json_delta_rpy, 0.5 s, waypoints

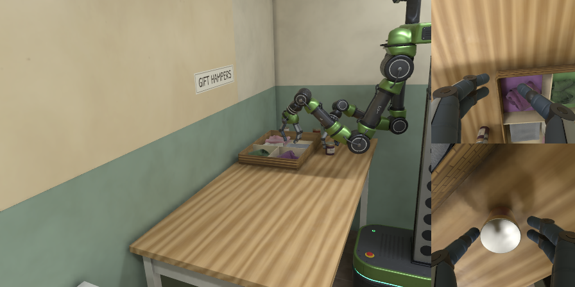R 408 -47 839, 0 0 -100, -58 -81 0, 74, tips 0 -46 145, 12 45 147, -12 45 147. L 546 297 967, 0 1 -100, 98 -21 0, 43, tips 0 31 145, 12 -29 147, -12 -29 147. Base. Camera 50 1968 1500, 47 -83 -29, -88 -47 -8

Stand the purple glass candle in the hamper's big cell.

{"right": {"position": {"x": 0.7, "y": 0.5, "z": -0.6}, "grip": 0.27, "thumb": {"thumb_x": 0.0, "thumb_y": 11.7, "thumb_z": -0.3}, "index": {"index_x": 0.0, "index_y": -18.3, "index_z": -0.4}, "middle": {"middle_x": 0.0, "middle_y": -18.1, "middle_z": -0.4}}, "left": {"position": {"x": 0.0, "y": 0.1, "z": 0.0}, "thumb": {"thumb_x": 0.0, "thumb_y": 0.1, "thumb_z": -0.1}, "index": {"index_x": 0.0, "index_y": 0.1, "index_z": 0.1}, "middle": {"middle_x": 0.0, "middle_y": 0.4, "middle_z": 0.0}}, "base": {"forward": -0.2, "left": 0.2, "turn_left": 0.0}}
